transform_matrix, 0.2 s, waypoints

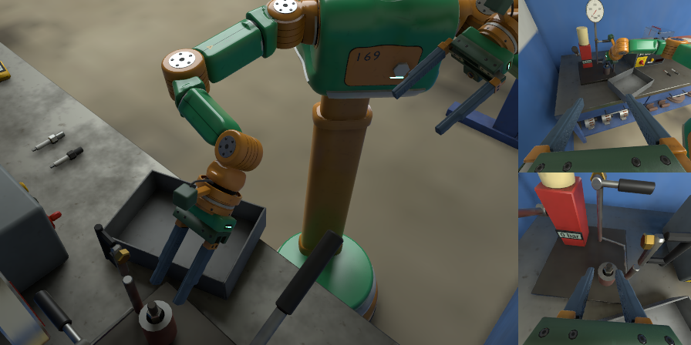R 507 -381 140, 53 -48 -70, -69 -73 -1, 40. L 317 7 312, 41 -76 -50, -85 -52 9, 80. Camera 859 -262 756, -68 3 -73, 4 100 0
right matrix: 0.503 -0.685 0.526 0.507 -0.487 -0.728 -0.483 -0.381 0.714 -0.013 -0.700 0.140; gripper: 0.040
left matrix: 0.329 -0.851 0.410 0.317 -0.386 -0.517 -0.764 0.007 0.862 0.094 -0.499 0.312; gripper: 0.080

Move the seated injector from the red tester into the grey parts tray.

right matrix: 0.504 -0.685 0.526 0.512 -0.487 -0.728 -0.482 -0.397 0.713 -0.013 -0.701 0.127; gripper: 0.037
left matrix: 0.329 -0.851 0.410 0.317 -0.385 -0.517 -0.764 0.007 0.862 0.093 -0.498 0.312
